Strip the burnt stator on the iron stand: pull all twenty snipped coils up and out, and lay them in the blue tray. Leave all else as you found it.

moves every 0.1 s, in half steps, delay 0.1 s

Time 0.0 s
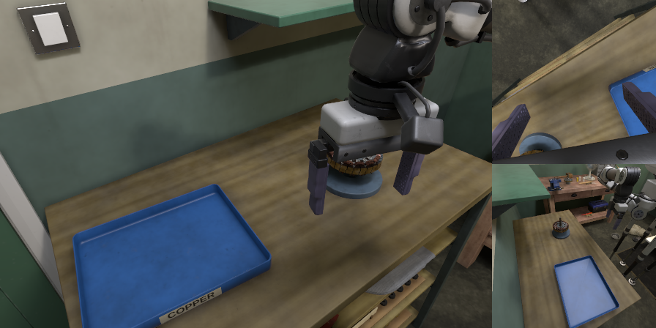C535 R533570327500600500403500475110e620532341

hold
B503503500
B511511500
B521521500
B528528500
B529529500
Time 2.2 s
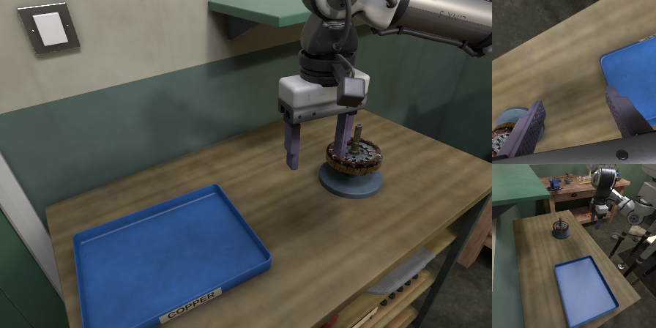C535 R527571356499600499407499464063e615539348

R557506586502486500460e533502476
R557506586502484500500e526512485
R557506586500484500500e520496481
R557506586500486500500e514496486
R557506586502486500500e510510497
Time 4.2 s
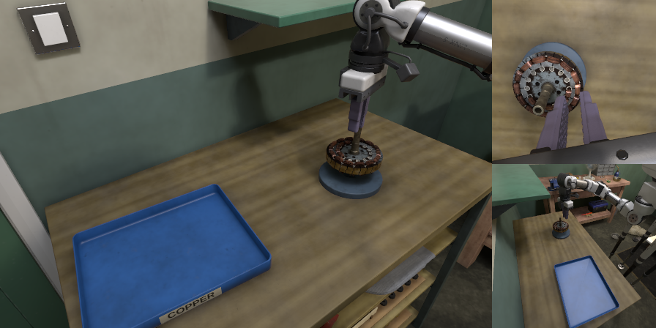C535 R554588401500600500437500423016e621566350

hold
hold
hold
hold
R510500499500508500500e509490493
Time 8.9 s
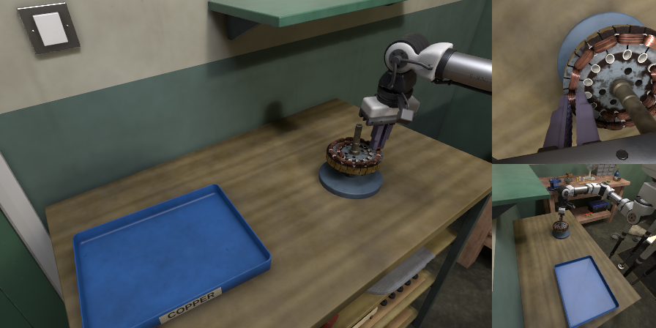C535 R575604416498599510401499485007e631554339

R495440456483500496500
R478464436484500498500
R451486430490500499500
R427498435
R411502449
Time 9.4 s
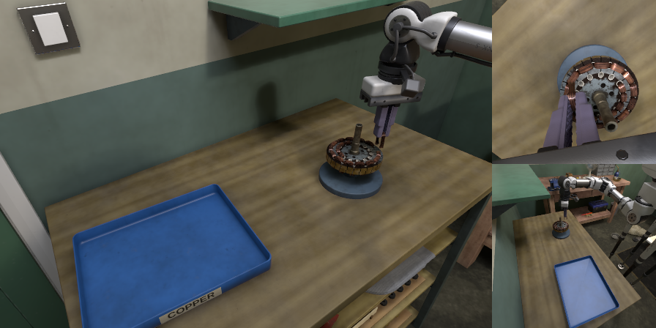C535 R567593402500600500401500485007e630548338

R404506460500500500500
R401510464
R401514466
R403518466
R403522466498500502500
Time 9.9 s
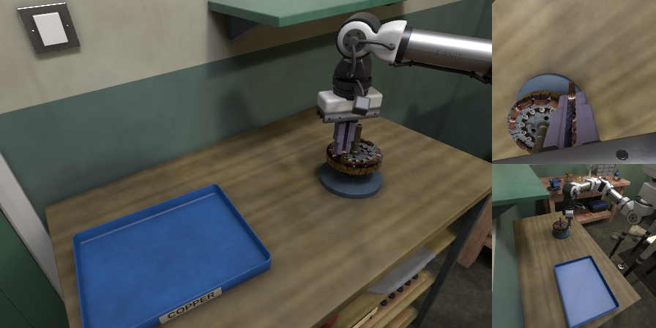C535 R541596391500600500401500485006e619546348

R401524466499500508500
R401524466498500514500
R399524466498500518500
R397524467497500523500
R397524465497500525500
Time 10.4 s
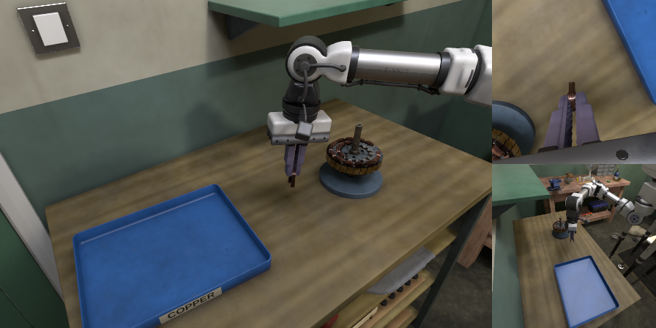C535 R516602382491600498402491485006e608550355

R399524466497500525500
R399524466497500523500
R405532469497500523500e460534521
R420548472497500525500e470546516
R443558481497500523500e487554510
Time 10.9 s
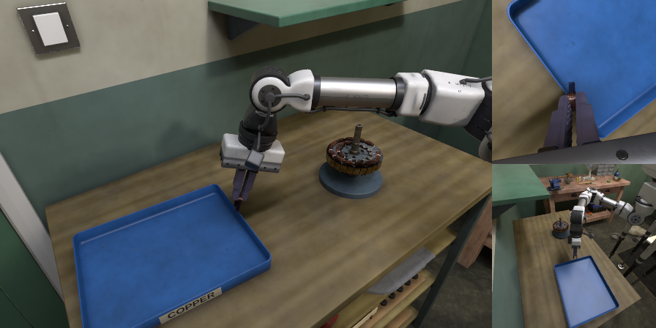C535 R489609372470595495406470486006e596559363

R471558492498500516500
R490546497499500510500
R500528500
R502512502
hold
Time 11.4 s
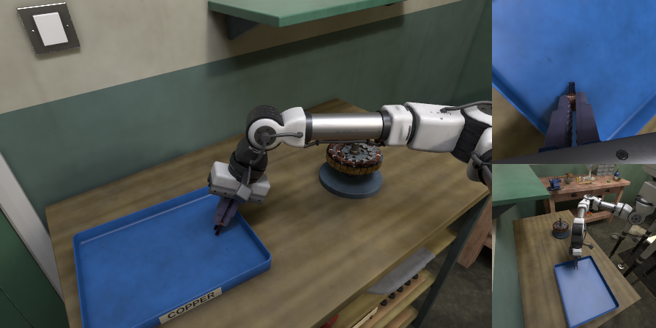C535 R481622370458590493411457486007e596570364

hold
hold
R500498500500500500510
hold
R500500500
hold
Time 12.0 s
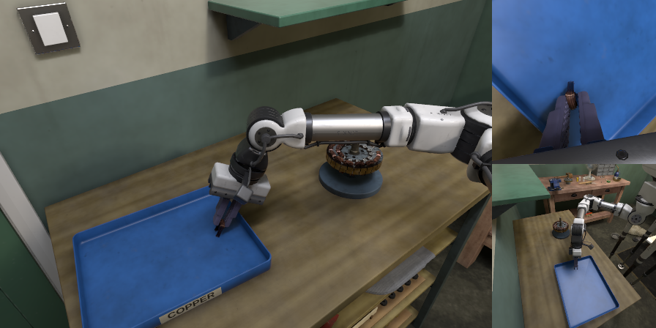C535 R481622370458591493411458486017e596570364

R508490501
R525468505
R548456514500502498500
R576456525501506494500
R595464532501512490500
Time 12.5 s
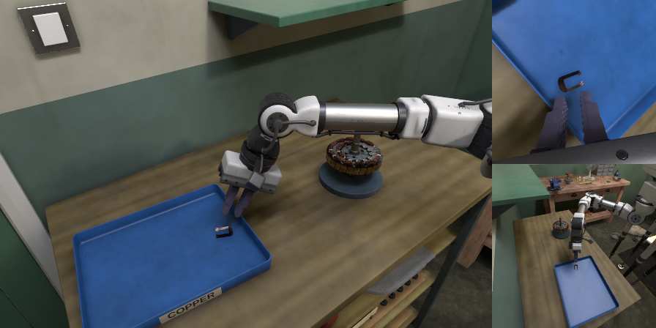C535 R491614373460591495409460488017e604565360

R603474535500516486500
R606482539502518482500
R608482539501518480500
R608480539500520480500
R608482539498520480500
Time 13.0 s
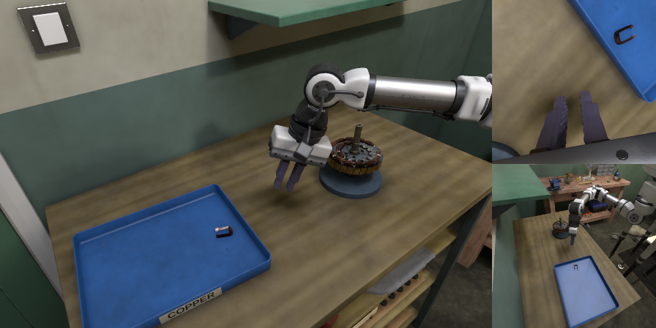C535 R520608383475597501403475504017e620556350

R608482539498520480500
R607482537498520480500
R607482537498518480500
R607482537496518480500
R607482537496518482500
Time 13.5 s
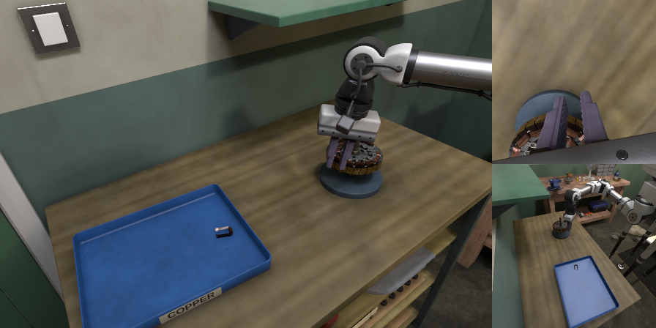C535 R550603394493600501403493522017e628549341

R605482537496514486500
R597486546499508492500
R582492562
R560510563500500498500
R530532549
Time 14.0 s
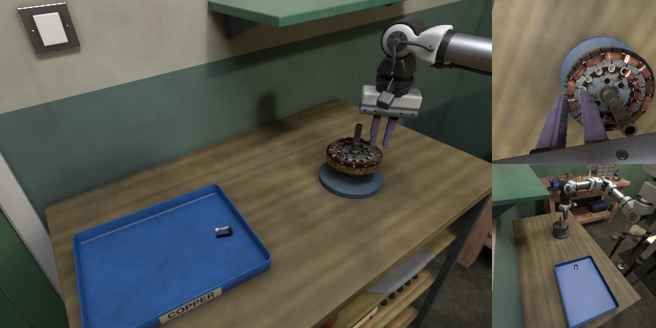C535 R574601408499600500404499529017e631548337

R508540529
R500536512
R498526502
R500518500
R500510500
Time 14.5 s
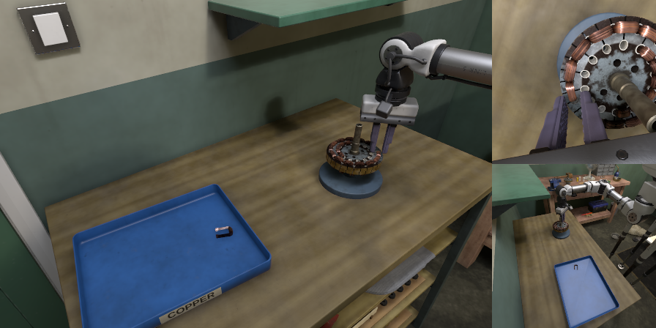C535 R575609412500600500404500529017e630552340

hold
hold
R500500500500500500483
hold
hold
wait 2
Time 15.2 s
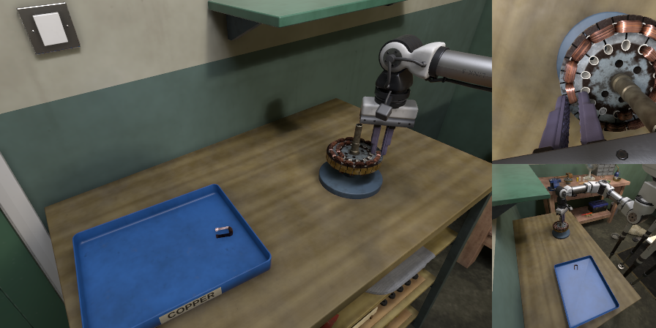C535 R575609412500600500404500529007e630553340

hold
R498500500498500502500
R498500500489500505500
R498496498481500506500
R498492498
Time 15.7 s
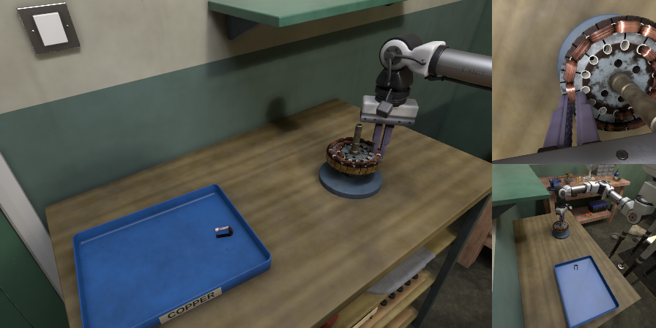C535 R575609412497600493404500529007e628554342

R498480498500500500500
R498448498508500499500
R499426494508500497500
R493432475508500497500
R480452452508500497500
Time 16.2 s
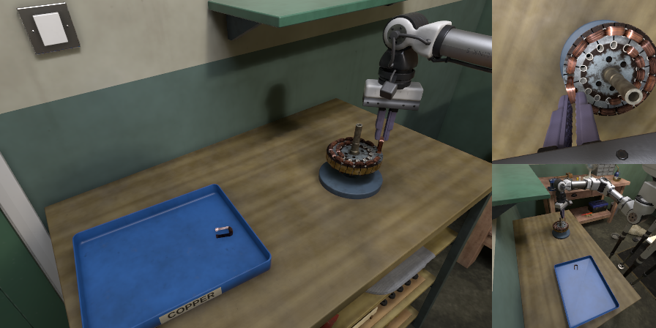C535 R574596410499600497404500529007e629546339

R455474443
R429492446502500500500
R410504459e474482519
R402506470
R398506476
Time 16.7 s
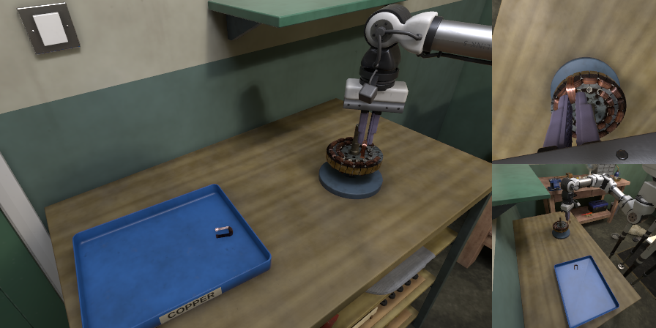C535 R555593397500600500404500529007e625541340

R401510478
R401518478500500500500
R402522476
R401524478500500504500
R401526478503500510500
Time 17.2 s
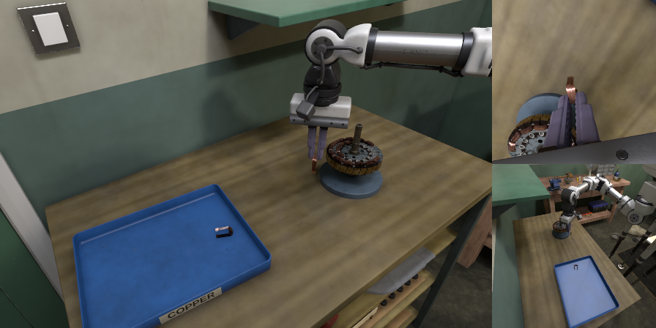C535 R530597391500600500404500529007e613541350

R399526480506500517500
R399524480507500521500
R399524478507500523500
R397526479507500523500
R397526481507500521500
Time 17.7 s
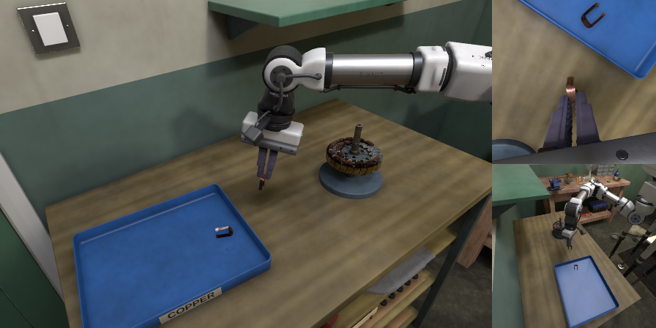C535 R499605385481598506406480528007e599547360

R401528480507500521500
R413542483507502523500
R430556487507502523500
R459558493506500519500
R484552498506500513500
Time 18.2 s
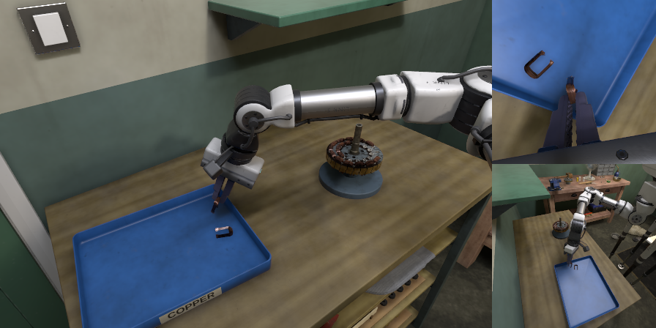C535 R479616380463592511412462527007e591555364

R496534502
R500518500500500502500
R502508500
hold
hold
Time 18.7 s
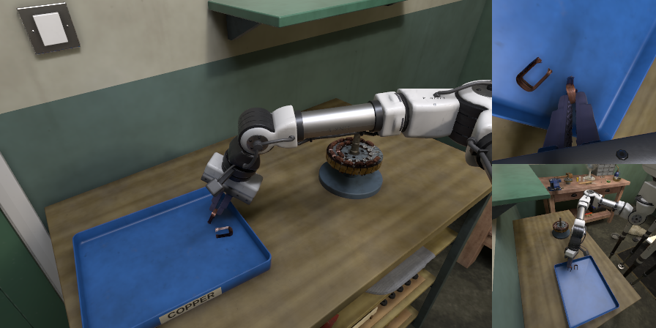C535 R478622380459590512414457527007e592561364

R500502502500500498510
hold
hold
hold
hold
hold
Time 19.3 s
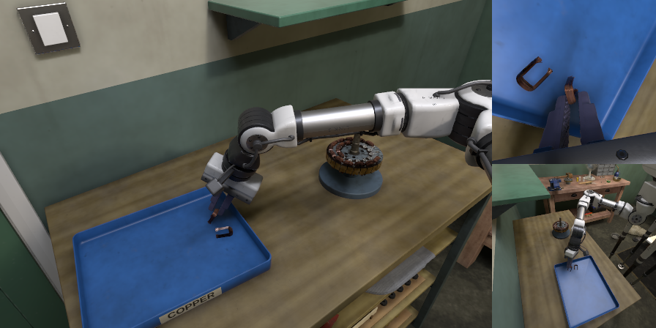C535 R478622380459591512414458527017e592561364

R508488499
R522468497
R547456502500502498500
R572456509497506494500
R591464517495510491500
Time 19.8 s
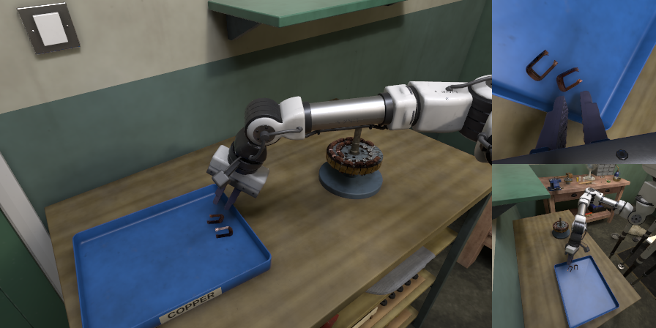C535 R483617380460591513413458527017e596557362

R601474522494516487500
R604480523494518483500
R606482525492518481500
R606482525492520483500
R606482525490520483500
